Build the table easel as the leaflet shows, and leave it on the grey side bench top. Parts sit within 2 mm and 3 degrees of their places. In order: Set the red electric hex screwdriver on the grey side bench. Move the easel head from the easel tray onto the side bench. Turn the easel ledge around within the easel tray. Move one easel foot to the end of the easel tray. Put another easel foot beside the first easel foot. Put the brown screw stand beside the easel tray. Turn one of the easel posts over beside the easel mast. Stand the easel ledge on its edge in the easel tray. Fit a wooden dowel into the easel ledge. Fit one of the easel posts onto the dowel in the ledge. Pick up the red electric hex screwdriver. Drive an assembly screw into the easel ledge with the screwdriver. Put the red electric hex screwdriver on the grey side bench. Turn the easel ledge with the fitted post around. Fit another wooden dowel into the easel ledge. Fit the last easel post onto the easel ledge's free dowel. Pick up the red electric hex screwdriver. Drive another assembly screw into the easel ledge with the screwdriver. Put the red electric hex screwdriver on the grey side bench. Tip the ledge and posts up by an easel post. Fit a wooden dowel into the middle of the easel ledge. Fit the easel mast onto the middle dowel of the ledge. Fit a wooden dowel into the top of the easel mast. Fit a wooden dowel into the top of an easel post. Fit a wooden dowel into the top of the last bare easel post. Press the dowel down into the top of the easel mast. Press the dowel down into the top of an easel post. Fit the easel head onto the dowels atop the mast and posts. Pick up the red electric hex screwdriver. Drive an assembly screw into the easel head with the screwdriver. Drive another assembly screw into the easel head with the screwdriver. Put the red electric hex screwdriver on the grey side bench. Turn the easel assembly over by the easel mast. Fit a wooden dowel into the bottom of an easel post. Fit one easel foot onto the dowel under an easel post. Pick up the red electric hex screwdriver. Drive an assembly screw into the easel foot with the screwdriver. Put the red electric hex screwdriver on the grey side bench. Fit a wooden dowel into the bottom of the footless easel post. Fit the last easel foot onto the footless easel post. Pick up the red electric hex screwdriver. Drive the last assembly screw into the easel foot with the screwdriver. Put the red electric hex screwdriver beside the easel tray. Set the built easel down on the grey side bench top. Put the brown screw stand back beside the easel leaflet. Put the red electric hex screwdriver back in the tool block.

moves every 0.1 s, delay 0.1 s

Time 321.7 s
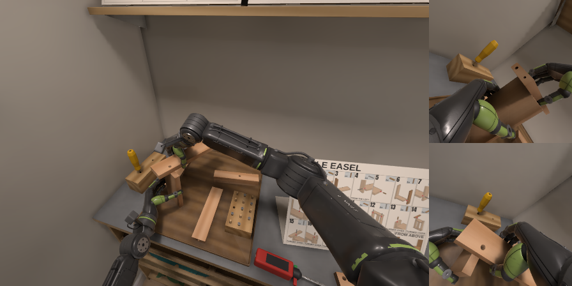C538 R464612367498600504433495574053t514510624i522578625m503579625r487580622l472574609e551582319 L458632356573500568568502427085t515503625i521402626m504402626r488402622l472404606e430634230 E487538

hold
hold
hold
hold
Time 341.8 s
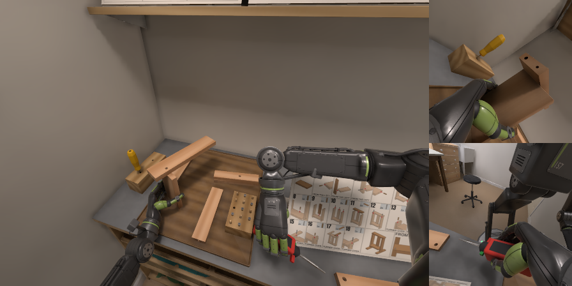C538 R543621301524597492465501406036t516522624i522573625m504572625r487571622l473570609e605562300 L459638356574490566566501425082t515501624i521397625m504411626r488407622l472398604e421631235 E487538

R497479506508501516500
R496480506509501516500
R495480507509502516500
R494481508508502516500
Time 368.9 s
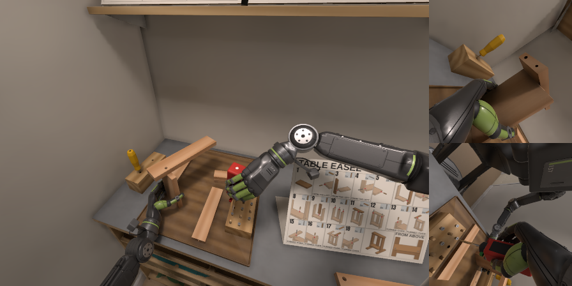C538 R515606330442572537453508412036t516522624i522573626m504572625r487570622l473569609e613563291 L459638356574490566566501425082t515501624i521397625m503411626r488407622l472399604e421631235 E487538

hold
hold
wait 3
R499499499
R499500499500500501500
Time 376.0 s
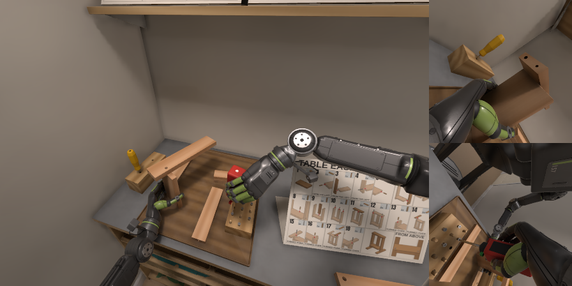C538 R515608330441572537453508412036t515522624i521573626m504572625r487570621l472569609e613564291 L459638356575490566566501425082t515501624i521397625m504411626r488407622l472399604e420631235 E487538

R499494498
hold
R500497497
R500498497
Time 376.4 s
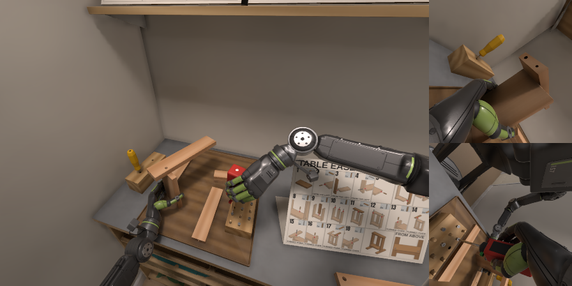C538 R515607329441572537453508412036t515522624i521573626m504572625r487570621l472569609e613564291 L459638356575490566566501425082t515501624i521397625m504411626r488407622l472399604e420631235 E487538

hold
hold
hold
hold
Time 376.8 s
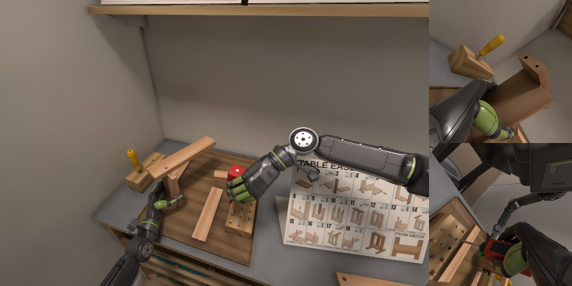C538 R516607329441572537453508412036t515522624i521573626m504572625r487570621l472569609e613564291 L459638356575490566566501425082t515501624i521397625m504411626r488407622l472399604e420631235 E487538

R499499499 Lm499512498l499508504
R499500499
R499500499
R499500499 Ll499507503
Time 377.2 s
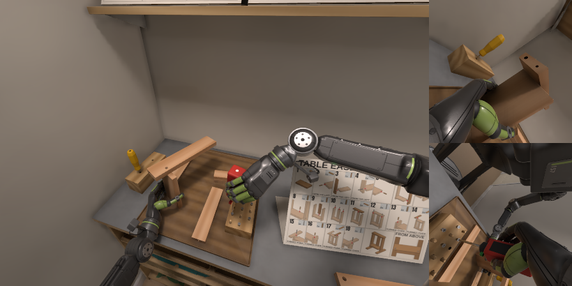C538 R515607329441572537453508412036t515522624i521573626m504572625r487570621l472569609e613564291 L459638356575490566566501425082t515501624i521397625m503411626r488407622l472399604e420631235 E487538

R499501498
R500501498
R500500498 Lt500444491r501510501l499504502
R499500499
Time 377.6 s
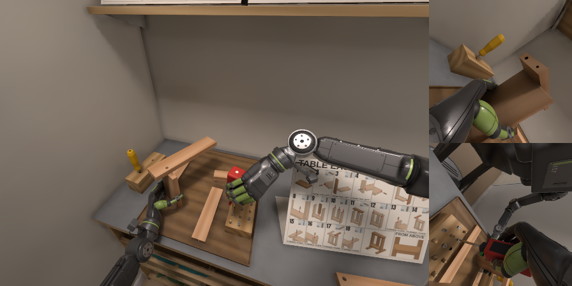C538 R515608329441572537453508412036t515522624i521573626m504572625r487570621l472569609e613564291 L459638356575490566566501425081t514500624i521396625m503411626r488406622l472399604e420631235 E487538

hold
hold
Lm501511499r501509501
hold
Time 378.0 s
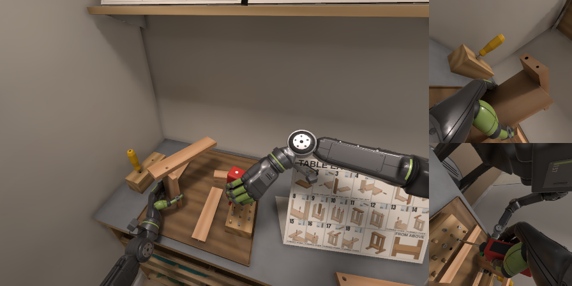C538 R515609329441572537453508412036t515522624i521573626m504572625r487570621l472569609e613564291 L459638356575490566566501425082t514500624i521396625m503411626r488406622l472398604e420631235 E487538

hold
R500500499
R500501499
R500501499
hold
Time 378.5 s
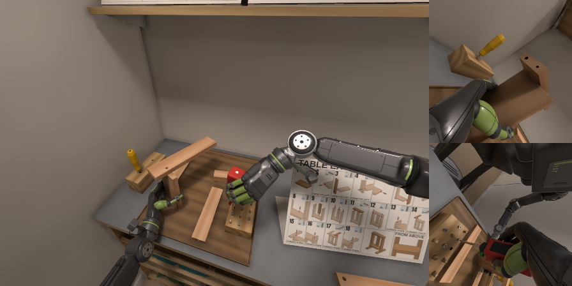C538 R515609329441571538453508412036t514521624i521573626m504572625r487570621l472569609e613564291 L459638356575490566566501425082t514500624i521396625m503411626r488406622l472398604e420631235 E487538

hold
R499496499
R499492499 L499499499t502444490m501512498r501508500l498506503
R499489499
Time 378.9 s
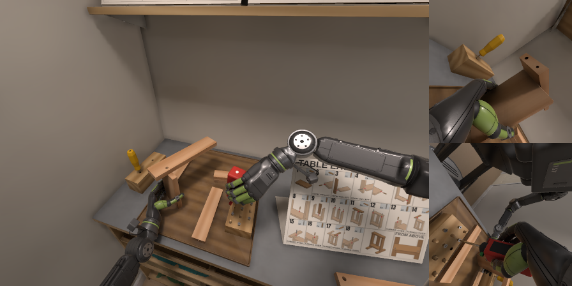C538 R516608329441572537453507412036t515522624i521573626m504572625r487570621l472569609e613564291 L459638356575490566566501425082t514500624i521396625m503411626r488406622l472398604e420631235 E487538

R499487498500500500500
R499486499 Lt502444491r500509501
R499487499500500500500
R499486499
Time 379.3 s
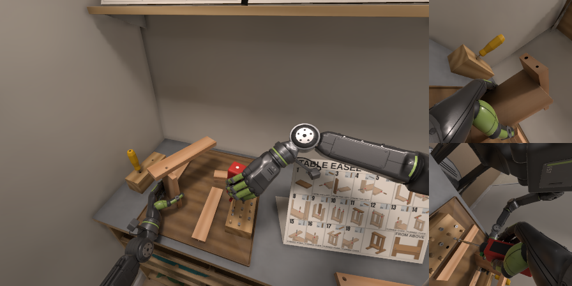C538 R516603329441572537453507412036t515522624i521573626m504572625r487570621l472569609e613563291 L459638356575490566566501425082t515500624i521396624m503411626r487406622l472398604e420631235 E487538

R499484499
R499484499
R499485498
R499488498
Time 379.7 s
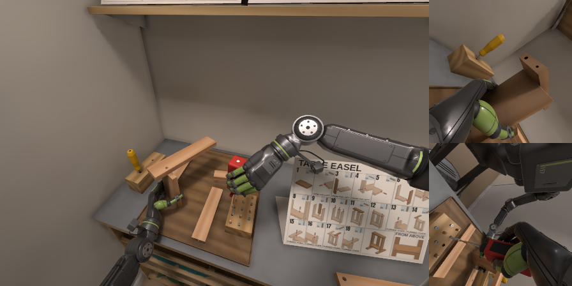C538 R516597329441572537453507412036t515522624i521573626m504572625r487570621l472569609e613561291 L459638356575490566566501425082t515500624i521396624m503411626r487406622l472398604e420631235 E487538

R499492499
hold
hold
hold
R499489499
